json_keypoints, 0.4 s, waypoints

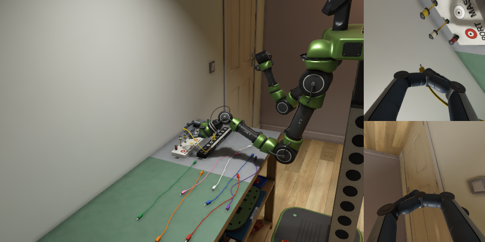R 538 -507 1142, 57 -63 -53, 78 62 9, 0, tips 0 -17 145, 12 -21 97, -12 20 147. L 710 265 960, 99 2 -16, -13 73 -67, 0, tips 0 9 146, 12 21 98, -12 -11 144. Base. Camera -52 1500 1624, 50 -78 -39, -85 -52 -7
{"right": {"points": [470.6, -431.8, 1206.4, 530.7, -513.5, 1141.5, 546.3, -501.0, 1143.3], "thumb": [0.0, -17.5, 145.2], "index": [11.5, -21.3, 97.0], "middle": [-11.5, 19.7, 146.6]}, "left": {"points": [591.8, 262.3, 979.6, 708.9, 271.8, 953.2, 711.4, 257.3, 966.7], "thumb": [0.0, 8.9, 145.6], "index": [11.5, 21.2, 97.6], "middle": [-11.5, -10.7, 144.2]}, "base": [0.0, 0.0, 0.000]}

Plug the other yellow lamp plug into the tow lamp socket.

{"right": {"points": [470.7, -431.8, 1206.4, 530.7, -513.4, 1141.4, 546.3, -501.0, 1143.3], "thumb": [0.0, -17.4, 144.9], "index": [11.5, -21.2, 97.0], "middle": [-11.5, 19.4, 146.1]}, "left": {"points": [611.5, 224.9, 1009.7, 719.7, 220.7, 956.9, 720.4, 202.0, 963.8], "thumb": [0.0, -2.8, 140.7], "index": [11.5, 21.4, 97.8], "middle": [-11.5, 7.8, 135.2]}}
